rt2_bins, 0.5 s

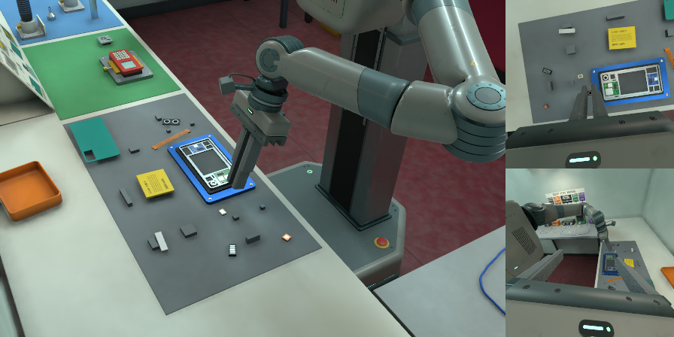R 468 -99 341, -21 91 -37, 96 11 -27, 128. L 522 312 51, 31 -1 -95, -2 -100 0, 11. Base. Camera 934 1023 754, -41 -66 -63, -86 50 4

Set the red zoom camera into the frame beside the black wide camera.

0 128 128 128 128 128 128 0 147 91 118 128 128 129 237 128 128 128
